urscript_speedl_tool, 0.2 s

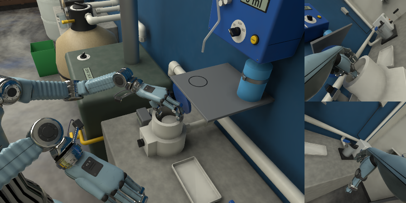R -84 579 306, 0 100 0, 93 0 -38, 108, tips 16 23 126, 25 155 127, 7 155 127, -11 156 122, -28 156 103. L 68 667 707, 37 93 -8, -80 36 49, 83, tips 16 -40 128, 26 -139 128, 6 -139 128, -10 -64 59, -22 -62 52. Camera 838, 0 64 77, 100 0 0

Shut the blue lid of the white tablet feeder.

speedl(in_tool([0.000, 0.000, 0.000, 0.00, 0.00, 0.00]), a=5) # right
rq_move(0) # right
set_thumb([0.000, 0.000, 0.000]) # right
set_index([0.000, 0.000, 0.000]) # right
set_middle([0.000, 0.000, 0.000]) # right
set_ring([0.000, 0.000, 0.000]) # right
set_little([0.000, 0.000, 0.000]) # right
speedl(in_tool([0.000, 0.000, 0.000, 0.00, 0.00, 0.00]), a=5) # left
rq_move(54) # left
set_thumb([0.000, 0.007, -0.001]) # left
set_index([0.000, 0.000, 0.000]) # left
set_middle([0.005, -0.001, 0.000]) # left
set_ring([0.005, 0.020, 0.015]) # left
set_little([0.006, -0.002, 0.025]) # left
